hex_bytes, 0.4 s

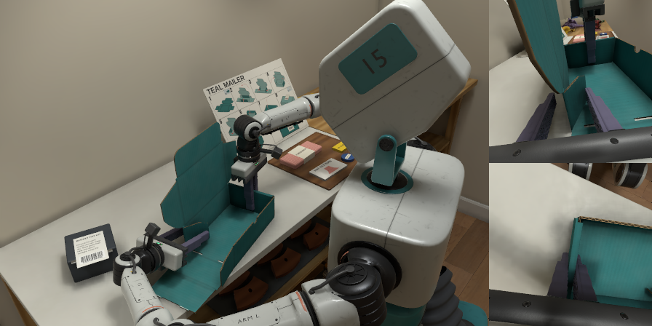R -17 778 1025, 0 100 0, -50 0 -86, 9. L -177 773 898, 48 31 82, 86 0 -50, 56. Base. Camera 1606, -3 52 85, 100 5 0

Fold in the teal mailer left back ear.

800800800800800800FFF8067FD7FF7F1802804EA8800800800
